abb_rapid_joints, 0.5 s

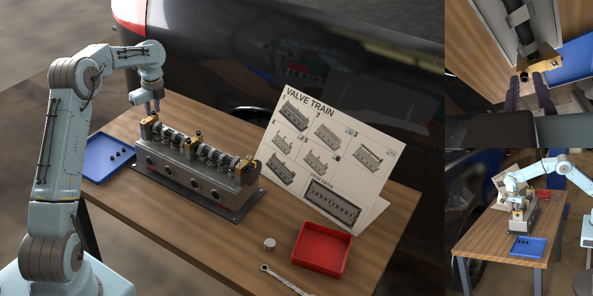R joints -30 43 -20 73 -8 79 91, 634 200 194, 1 -1 -100, -97 23 -1, 21. Torso joints 493. Base. Camera -224 -666 1030, 63 44 -64, 57 -82 0
MoveAbsJ [-30.5,42.6,-20.2,73.0,-8.0,78.8,90.7], vmax, fine, tool0;
g_MoveTo 21.1;
Set_torso [492.9];
Set_base [0.0,0.0,0.0];

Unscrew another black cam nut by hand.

MoveAbsJ [-38.5,44.3,-35.7,75.2,2.5,80.9,137.5], vmax, fine, tool0;
Set_base [0.0,-0.1,0.0];
